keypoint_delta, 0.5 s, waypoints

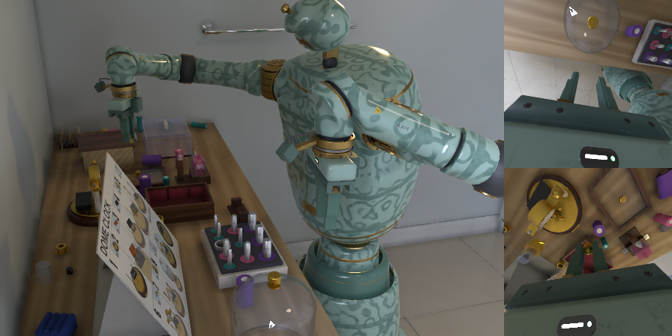R -339 547 1402, 2 100 1, 25 -1 97, 17. L 134 458 804, -1 100 0, -19 0 98, 34. Base. Camera 1493, 1 42 91, 100 -1 0

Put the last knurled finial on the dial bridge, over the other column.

R433518383512499515483500483 L500500500500500500500500500 B500500500
